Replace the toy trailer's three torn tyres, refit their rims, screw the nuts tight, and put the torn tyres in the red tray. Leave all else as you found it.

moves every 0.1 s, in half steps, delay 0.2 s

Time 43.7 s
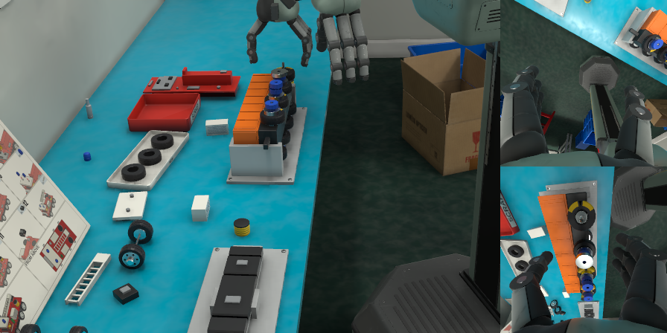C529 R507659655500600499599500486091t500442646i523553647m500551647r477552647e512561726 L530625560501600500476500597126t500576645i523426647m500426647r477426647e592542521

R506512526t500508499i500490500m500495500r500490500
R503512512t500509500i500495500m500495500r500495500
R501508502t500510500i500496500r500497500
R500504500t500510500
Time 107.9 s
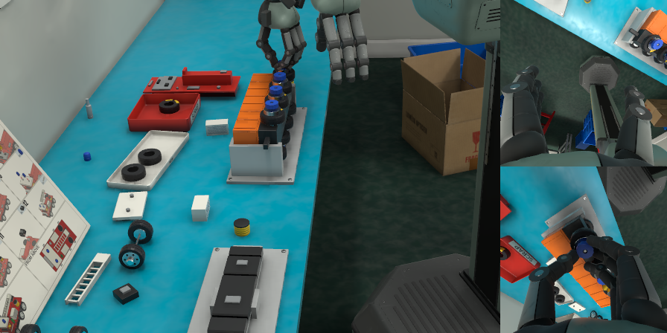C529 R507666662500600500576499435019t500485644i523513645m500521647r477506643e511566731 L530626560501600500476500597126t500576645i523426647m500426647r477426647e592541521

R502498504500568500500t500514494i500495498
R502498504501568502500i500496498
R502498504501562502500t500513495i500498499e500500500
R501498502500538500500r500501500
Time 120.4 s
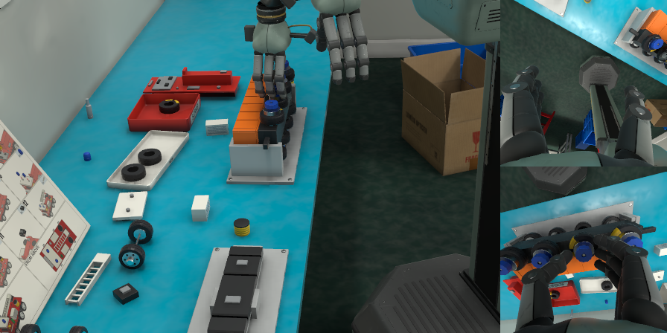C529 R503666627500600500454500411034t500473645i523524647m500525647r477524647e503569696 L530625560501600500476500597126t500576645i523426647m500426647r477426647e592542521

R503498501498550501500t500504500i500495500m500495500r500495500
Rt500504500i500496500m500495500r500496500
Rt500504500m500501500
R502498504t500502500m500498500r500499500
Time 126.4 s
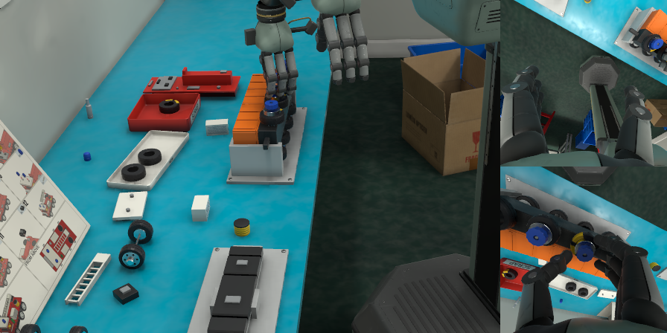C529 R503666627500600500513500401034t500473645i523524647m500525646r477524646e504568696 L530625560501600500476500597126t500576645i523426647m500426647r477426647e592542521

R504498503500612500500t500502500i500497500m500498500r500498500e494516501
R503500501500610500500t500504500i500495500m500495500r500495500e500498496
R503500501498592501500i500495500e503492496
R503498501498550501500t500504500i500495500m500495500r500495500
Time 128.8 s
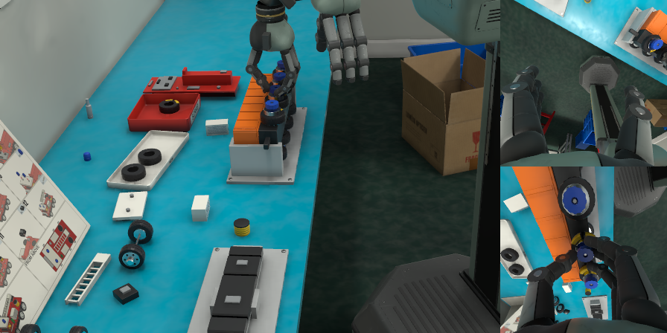C529 R502666627500600500600500498023t500482644i523510645m500522647r477511645e511553691 L530626560501600500476500597126t500576645i523426647m500426647r477426647e592541521

R503498501500390500500i500501500r500501500e516480483
R503498501500390500500t500503499m500493498
R503498501500388500500e504496494
R504498503500390500500t500504499e496506502
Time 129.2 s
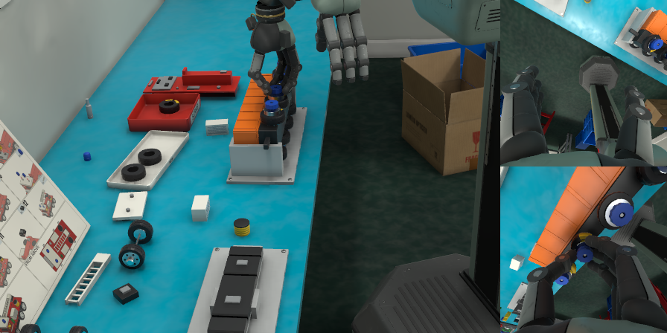C529 R502666626500600500570500572023t500481645i523512646m500521647r477513646e515548687 L530626560501600500476500597126t500576645i523426647m500426647r477426647e592541521

R502498504500390500500t500506498e496506500
R504498503501392502500i500499500r500499500
R504500503501392502500e499502498
R504498503500390500500
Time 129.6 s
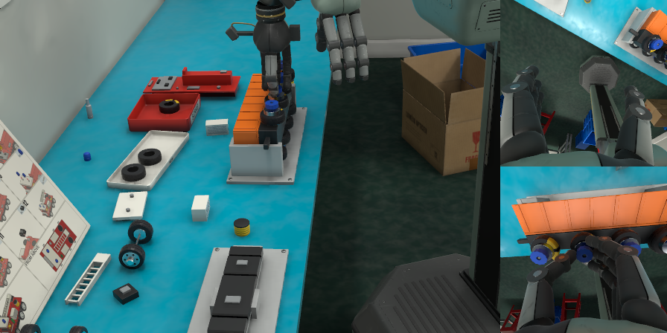C529 R503666626500600500494500600023t500481645i523512646m500521647r477513646e515548687 L529625560501600500476500597126t500576645i523426647m500426647r477426647e592541521

R502498504500390500500e498502501
R503498505500390500500
R503498505500390500500e496504502
R503498505500390500500
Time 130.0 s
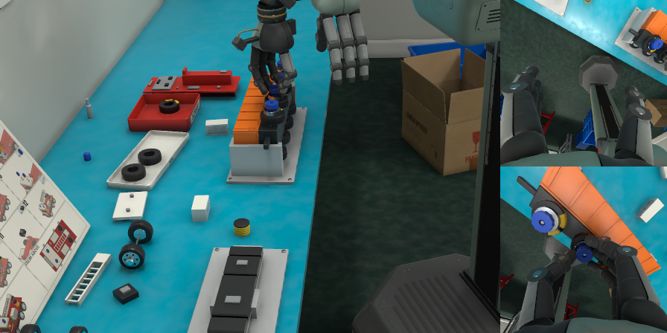C529 R503666626500600500423500563022t500481645i523511646m500521647r477512646e516547687 L530625560501600500476500597126t500576645i523426647m500426647r477426647e592541521

R500498504500394500500t500504499m500495499r500501500
R500498504501426502500t500502500m500498500r500501500
Rt500499500m500501500r500501500
R501500502500530500500i500501500
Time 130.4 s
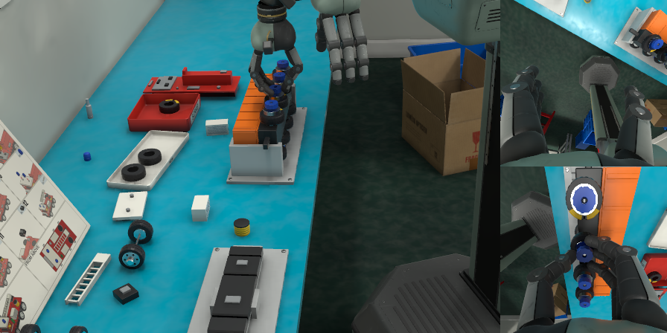C529 R503666627500600500400500497023t500481645i523511646m500521647r477512646e517546686 L530625560501600500476500597126t500576645i523426647m500426647r477426647e592541521

R501500502499580498500i500502500m500501500r500501500
R501498502497604499500t500499500m500501500
R501498502498612501500t500498500i500503500m500502500r500503500
R500498500500610500500t500493499i500508500m500505499r500508500
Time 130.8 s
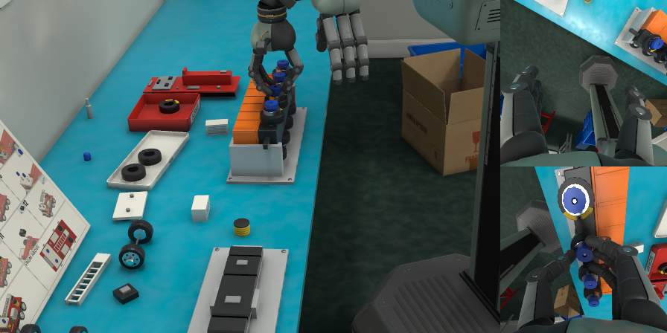C529 R503666627501600500409500542026t500479645i523512646m500523647r477513646e514549688 L530626560501600500476500597126t500576645i523426647m500426647r477426647e592541521

R500500500500610500500t500493500i500511501m500504500r500510501
R500500500500610500500t500496500m500501500
R500498500498610501500m500499500e486522509
R501498502498610501500
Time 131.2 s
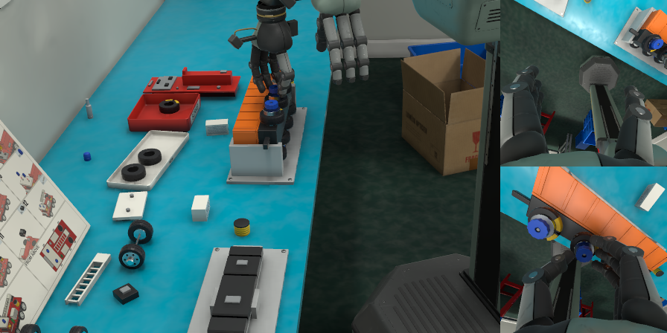C529 R503666626500600500471500596036t500473645i523522646m500527647r477522646e510555691 L530626560501600500476500597126t500576645i523426647m500426647r477426647e592541521

R502500504500608500500
R501500502500608500500i500501500r500501500
R501500502499610498500e489520505
R500498504499610498500
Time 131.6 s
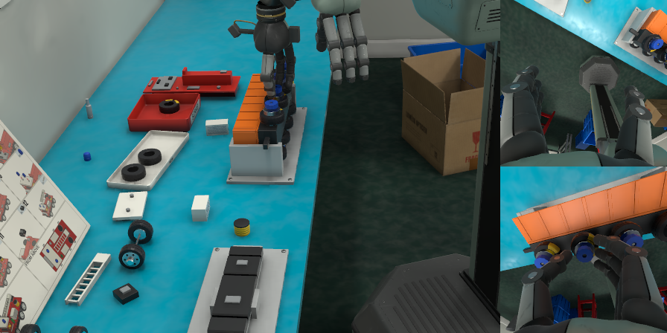C529 R502666626500600500550500586035t500473645i523524647m500525647r477524646e507560693 L530625560501600500476500597126t500576645i523426647m500426647r477426647e592541521

R502498504500608500500
R502498504500610500500
R502500504500610500500e491522504
R502500504500612500500
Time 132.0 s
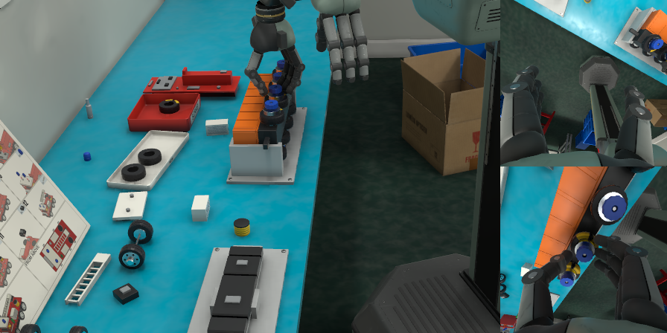C529 R502666627500600500598500522035t500473645i523524647m500525647r477524647e505565695 L530625560501600500476500597126t500576645i523426647m500426647r477426647e592541521

R502498504498610501500e495516503
R502498504498608501500e502498499
R504500503500610500500
R504498503500610500500e496510500
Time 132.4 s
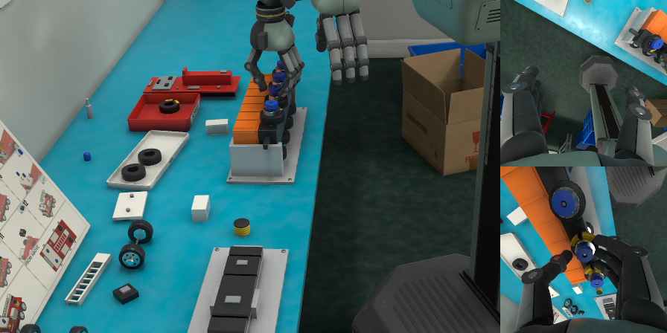C529 R502666627500600500582500443035t500473645i523524647m500525647r477524647e504567696 L530626560501600500476500597126t500576645i523426647m500426647r477426647e592542521

R504498503499608498500e502494499
R504498503499610498500e502494499
R504500503498610501500
R503500501498610501500e501500497
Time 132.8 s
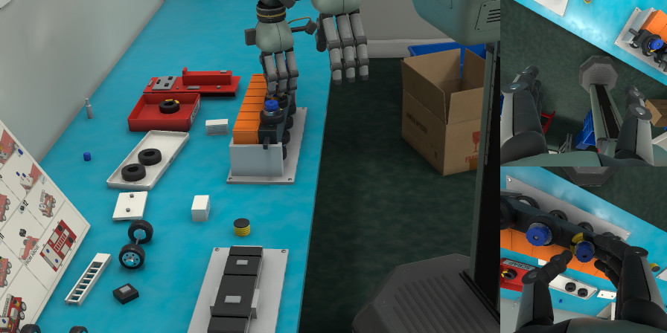C529 R503666627500600500513500401035t500473645i523524647m500525647r477524647e504567696 L530625560501600500476500597126t500576645i523426647m500426647r477426647e592541521

R503500501500608500500i500499500m500498500r500499500e502494495
R503496501500610500500t500504500i500496500m500495500r500496500
R503498501499606498500i500495500m500494500r500495500e493520503
R501500502497574499500t500505500i500495500m500494500r500495500
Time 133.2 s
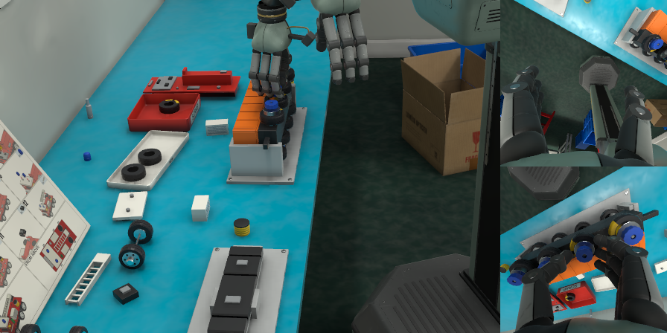C529 R503666627500600501436500423032t500474645i523523647m500524647r477523647e503568696 L530625560501600500476500597126t500576645i523426647m500426647r477426647e592541521

R502500504500530500500t500504500i500495500m500499499r500495500
R504498503t500504500m500500499
Rt500501500i500499500m500497499r500500499
R503498501498496501500t500503499i500499499m500495499r500499499
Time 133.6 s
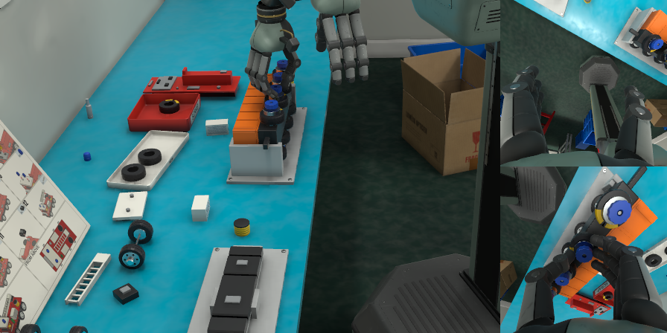C529 R503666627500600501415501448026t500479645i523518647m500522647r477517647e503570696 L530625560501600500476500597126t500576645i523426647m500426647r477426647e592542521

R502498504498464501500t500508497i500497499m500492498r500497499
R502498504500424500500t500511496i500495498m500491498r500495499
R501498502501402502500e507480492
R501498502501398502500t500510497i500496499m500489497r500496499
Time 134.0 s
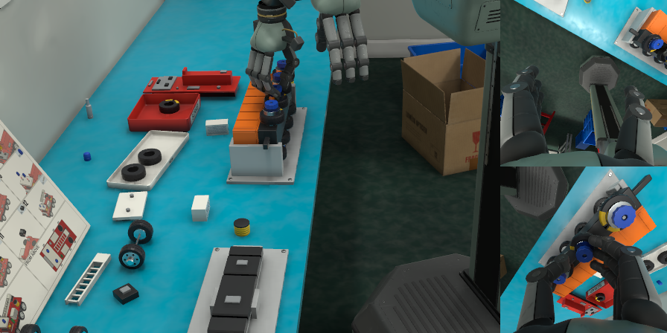C529 R503666627500600500432500426023t500481644i523515646m500521647r477515645e503569696 L530625560501600500476500597126t500576645i523426647m500426647r477426647e592542521

R501498502500398500500e508478494
R499498503500396500500m500488497
R500498500500396500500i500499500r500498500
R500498500501396502500i500499500m500487497e510480489
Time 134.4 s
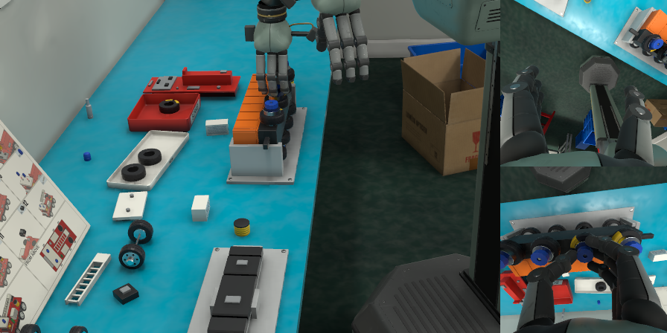C529 R503666627500600500503500400022t500482644i523511645m500521647r477512645e505564696 L530625560501600500476500597126t500576645i523426647m500426647r477426647e592541521

R500498500501396502500m500488497r500499500
R500498500502396499500t500509497
R500498500502396499500t500508497i500501500m500489497r500501500e512480488
R501498502501396502500t500507498i500501501
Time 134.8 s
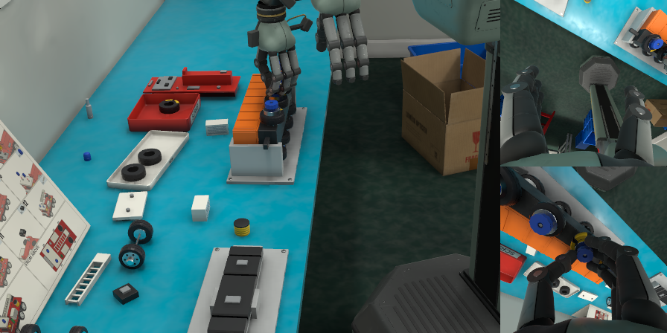C529 R502666627500600500572500431022t500481644i523511645m500521647r477510645e507560694 L530625560501600500476500597126t500576645i523426647m500426647r477426647e592541521

R503498501501396502500t500506498m500490497
R503498501500398500500r500502500e512478488
R503498501500398500500t500506498i500501500r500502501
R503498501500396500500t500505498m500491498
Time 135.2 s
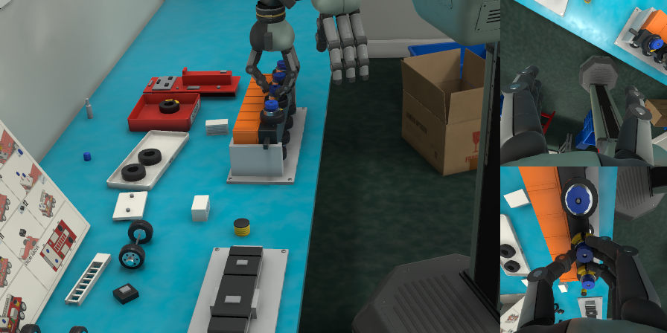C529 R502666627500600500600500502022t500481645i523512645m500521647r477511645e510555691 L530625560501600500476500597126t500576645i523426647m500426647r477426647e592541521

R503500501500396500500e515480486
R503498501501396502500t500506498
R503498501501396502500t500507498m500490497r500499500
R503498501500396500500
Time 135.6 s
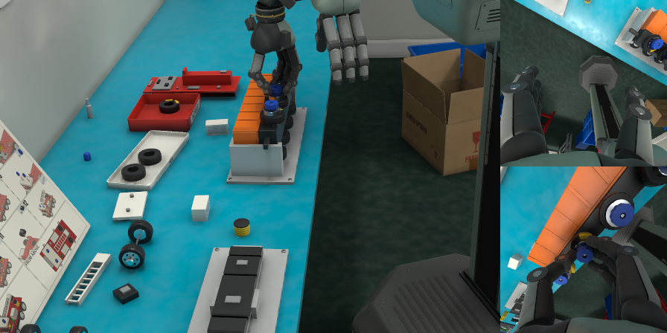C529 R503666626500600500570500572022t500481645i523512645m500521648r477513646e513550688 L530626560501600500476500597126t500576645i523426647m500426647r477426647e592542521

R504498503500396500500e501498497
R504498503500396500500
R504500503500396500500e499500498
R504498503500396500500t500506498
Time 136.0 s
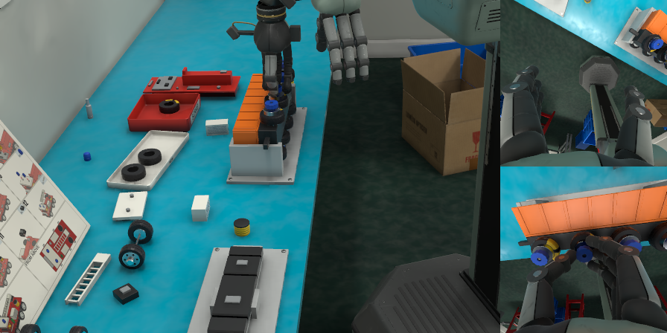C529 R503666626500600500499500600022t500481645i523512645m500520647r477512646e515548687 L530625560501600500476500597126t500576645i523426647m500426647r477426647e592541521

R504498503500398500500r500501500e502500499
R502498504500396500500m500491497e497506504
R502498504500396500500t500505498e495506504
R502498504500396500500e495504503
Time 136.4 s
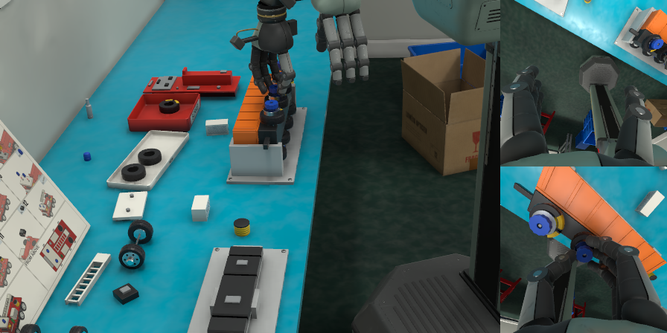C529 R503666626500600500429500571022t500481645i523512645m500521647r477513646e515548687 L530626560501600500476500597126t500576645i523426647m500426647r477426647e592542521

R502498504500396500500t500507498
R502498504500398500500t500508498i500499500m500490497r500499500
R502494504500430500500
R504492503500472500500
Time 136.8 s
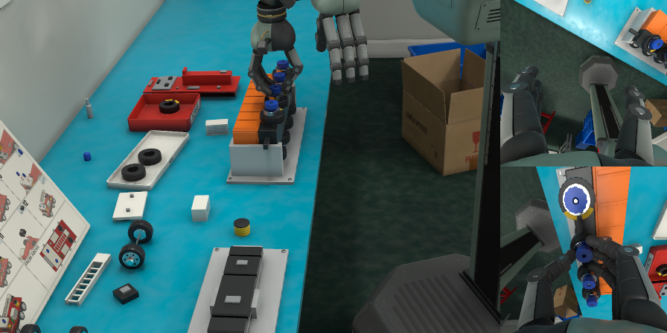C529 R503666627500600500400500501022t500481645i523512645m500520647r477513646e516546686 L530626560501600500476500597126t500576645i523426647m500426647r477426647e592541521

R502492504t500506498
Rt500505498i500501500m500491497r500501500
Rt500504499i500502501m500492498
Rt500503499
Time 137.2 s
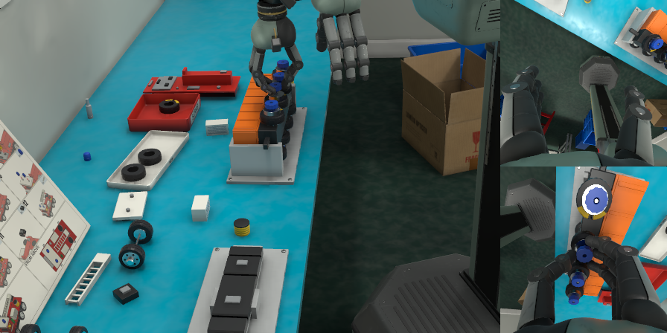C529 R503664627500600500401500489022t500481645i523512645m500521647r477512646e517545686 L530625560501600500476500597126t500576645i523426647m500426647r477426647e592541521

Rr500501500
hold
R503498501500502500500
R503494501500522500500
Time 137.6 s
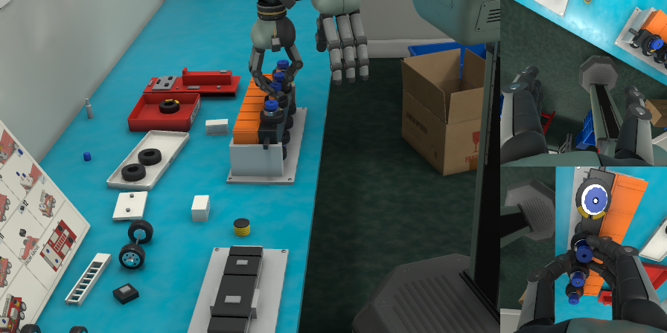C529 R503664627500600500401500489023t500480645i523513646m500520648r477513646e517545686 L530626560501600500476500597126t500576645i523426647m500426647r477426647e592541521

R502486504498548501500t500505499
R502482504498564501500
R503480505500568500500
R502484508500568500500
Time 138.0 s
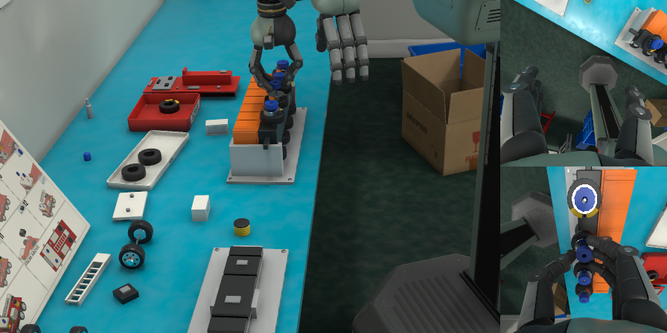C529 R503662627500600500402500519023t500480645i523513646m500520648r477514646e516546689 L530626560501600500476500597126t500576645i523426647m500426647r477426647e592541521

R501488511500570500500t500504499e494506516
R502494514500570500500t500503499i500501500e494506516
R504496518500570500500m500493498r500501501
R503498521500570500500t500502499
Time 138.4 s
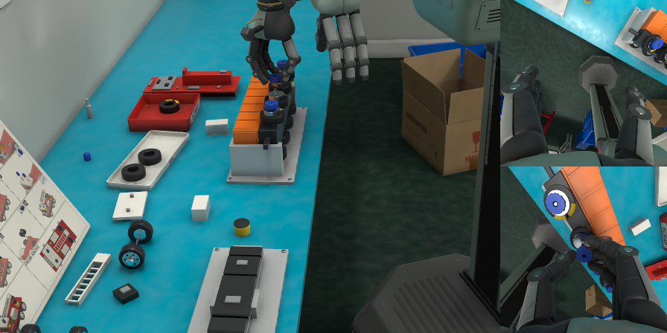C529 R503660629500600500425500566023t500480645i523513646m500520648r477514646e515547692 L530626560501600500476500597126t500576645i523426647m500426647r477426647e592542521

R504498522498570501500i500501500
R504498522498570501500t500503499
R503498521500570500500t500505498
R505500520500570500500t500506498i500499500m500493498r500499499e493510519
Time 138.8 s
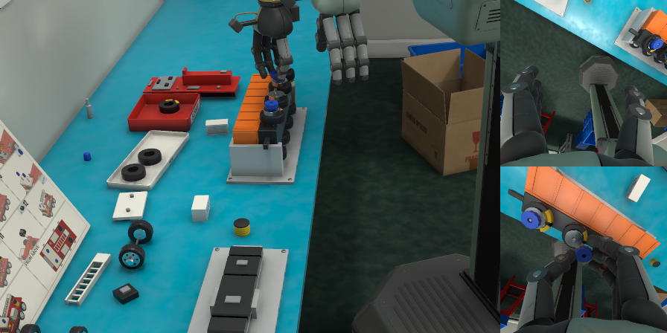C529 R504660633500600500469500595023t500479645i523515646m500520647r477515647e513550699 L530625560501600500476500597126t500576645i523426647m500426647r477426647e592542521

R505500520500570500500e496508520
R503498521500568500500t500507498i500498499m500492498r500498499e494510520
R504498522500570500500e493512523
R504498522500572500500e493512523
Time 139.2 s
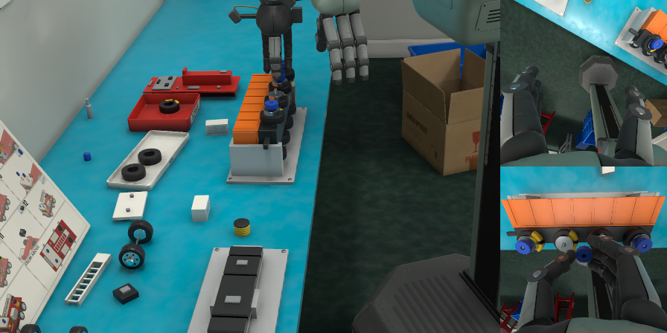C529 R504660637500600500521500598023t500480645i523514646m500520647r477514646e512552703 L530625560501600500476500597126t500576645i523426647m500426647r477426647e592542521

R503500521500570500500m500491497e494512520
R503500521500568500500t500505498e496510520
R503500521500570500500e495512522
R503498521500572500500e496510524
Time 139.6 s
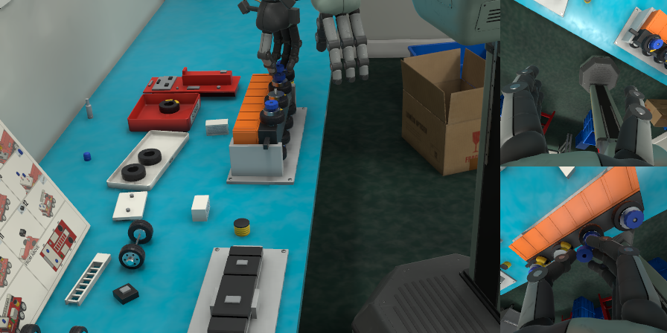C529 R505660641500600500568500574022t500480645i523513645m500520648r477513646e511554708 L530626560501600500476500597126t500576645i523426647m500426647r477426647e592542521

R503500521500570500500e497512521
R505506515500550500500t500506498e495512513
R504514509500528500500t500507498m500490497r500499500e494512505
R502516504i500499500
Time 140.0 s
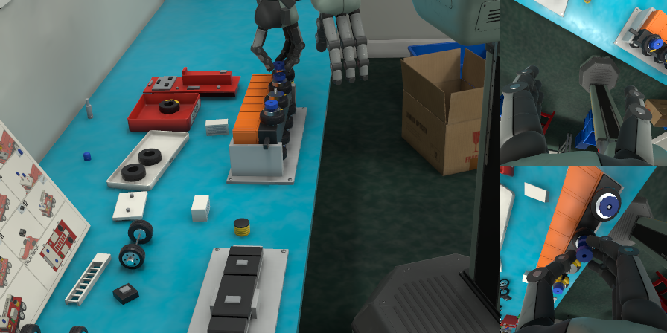C529 R505660645500600500594500534022t500480645i523513645m500520648r477513646e510557713 L530626560501600500476500597126t500576645i523426647m500426647r477426647e592542521

R501514502500502500500
hold
hold
Rt500505498i500501500m500491497r500501500
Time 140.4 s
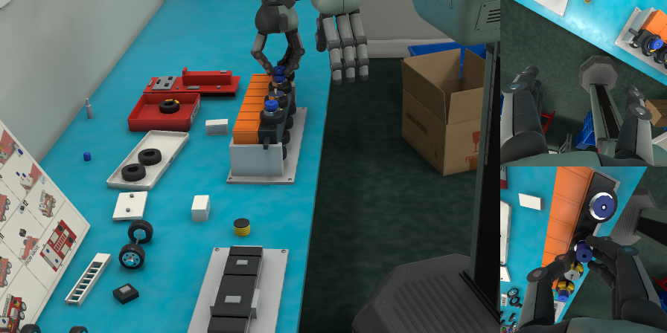C529 R505663646500600500596500529022t500481645i523512645m500520647r477512645e510558712 L530625560501600500476500597126t500576645i523426647m500426647r477426647e592542521

hold
Rt500505499
Rt500506498
Rt500508498i500499500m500490497r500499500
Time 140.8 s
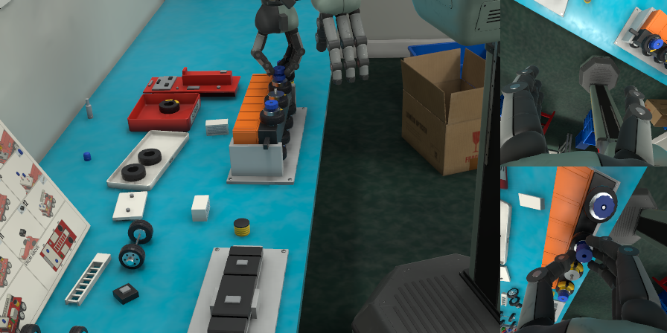C529 R505663646500600500596500529022t500480645i523513645m500520647r477513645e510558712 L530625560501600500476500597126t500576645i523426647m500426647r477426647e592542521

Rt500502501i500508503m500496500r500508503
Rt500482506i500528507m500515504r500528507
Rt500462505i500567498m500534504r500567498
Rt500451500i500572488m500547500r500572488
Rt500458496i500556482m500540496r500556482
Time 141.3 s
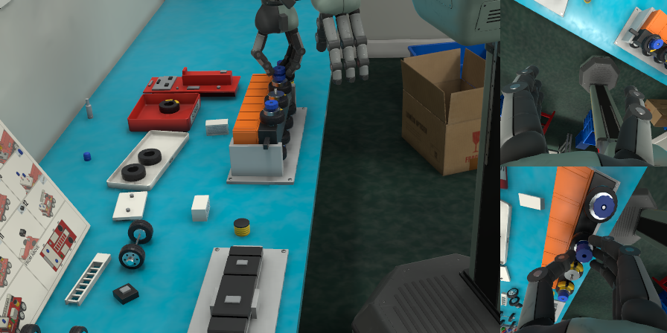C529 R505663646500600500596500529035t500474648i523529651m500526650r477529651e509558712 L530625560501600500476500597126t500576645i523426647m500426647r477426647e592542521

Rt500473494i500532482m500525494r500532481
Ri500516489
Rt500493497i500509492m500505498r500508493
Rt500497498m500500499r500507494
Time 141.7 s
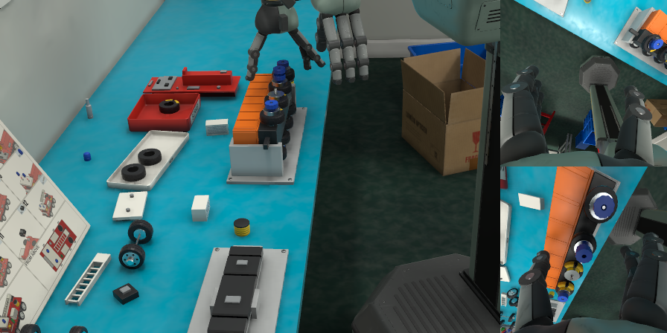C529 R505663646500600500596500529124t500429647i523596635m500571648r477595635e509558712 L530625560501600500476500597126t500576645i523426647m500426647r477426647e592542521

R501490502500506500500t500502499i500502498m500495500
R502480499500512500500t500507499m500492500
R501478488498518501500t500510500m500490500
R499482474498524501500t500511500m500490500
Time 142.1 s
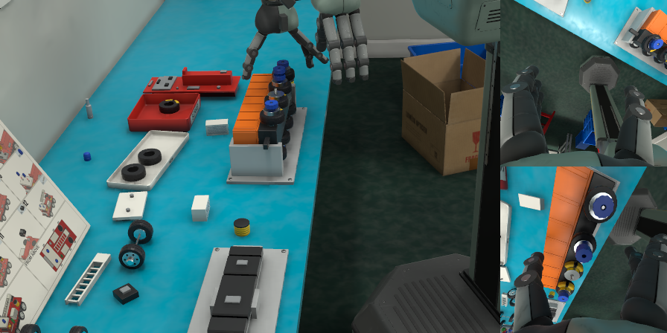C529 R505662646500600500596500526125t500427645i523599632m500570647r477601631e510558713 L530625560501600500476500597126t500576645i523426647m500426647r477426647e592542521

R496490455500530500500t500509500m500490500r500501499
R493496439500536500500t500507500m500489500
R492498437500536500500t500506500m500489500
R496500444500532500500t500506500m500488500e494504445
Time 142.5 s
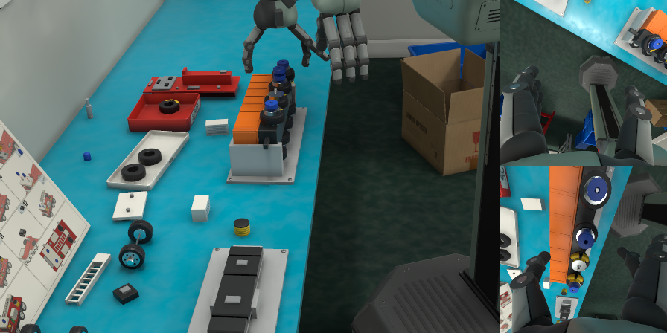C529 R504659638500600500600500507101t500439645i523600632m500558647r477602630e509558705 L530625560501600500476500597126t500576645i523426647m500426647r477426647e592542521

R497508461500522500500t500507500m500488496
R499518480498512501500t500508499m500488491
R499522494t500508499m500489487
R500516500t500509498m500490487
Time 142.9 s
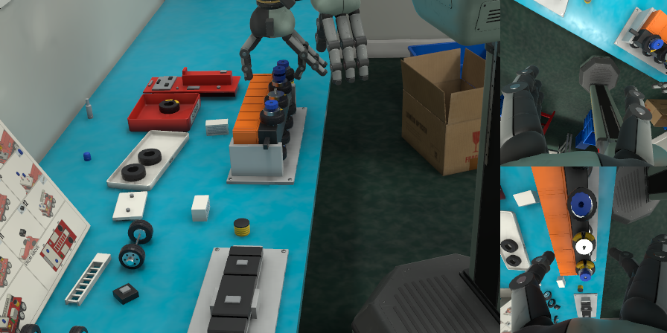C529 R503660627500600500599500486080t500445646i523600631m500543645r477601630e507560696 L530626560501600500476500597126t500576645i523426647m500426647r477426647e592541521

R502508504500500500500t500509495m500490492
Rt500510492m500496496
Rt500510489m500497499
Rt500510488m500498500
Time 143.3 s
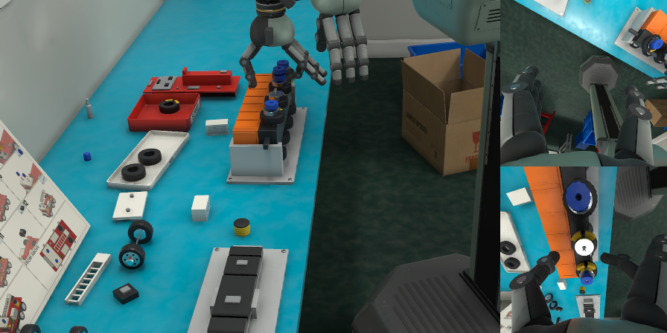C529 R503663627500600500599500485056t500456643i523600631m500529631r477601630e507561695 L530625560501600500476500597126t500576645i523426647m500426647r477426647e592542521

R501498502t500509491
Rt500505498
Rt500499504i500501499m500494498r500499500
Rt500496502i500502498m500499500r500501499
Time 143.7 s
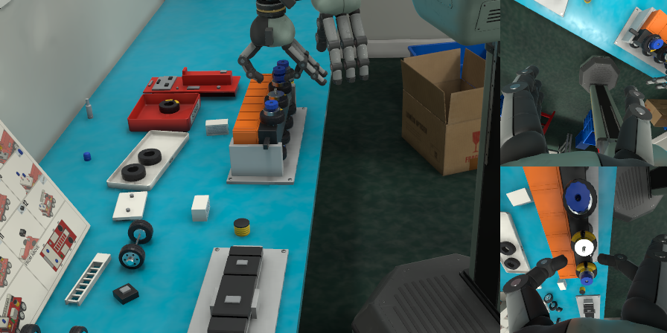C529 R503663627500600500599500485040t500469629i523600631m500527631r477601630e507561695 L530625560501600500476500597126t500576645i523426647m500426647r477426647e592542521

Rt500500498r500502498
Rt500503497i500503497m500502501
R503508501
R504520500m500501500
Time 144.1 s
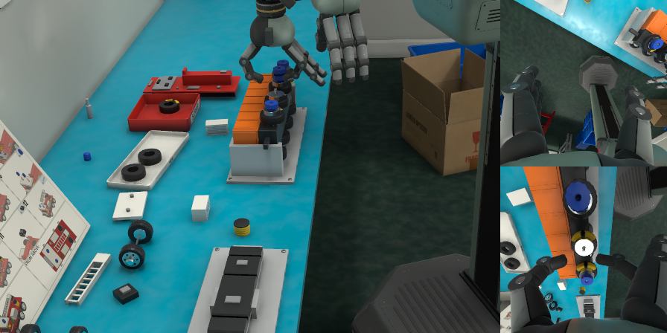C529 R503663627500600500599500485040t500468630i523599632m500525630r477599632e507561695 L530625560501600500476500597126t500576645i523426647m500426647r477426647e592542521

R504530503t500503499i500504496r500504496
R503534501
R503530501
R503520501i500503497m500499500r500503497
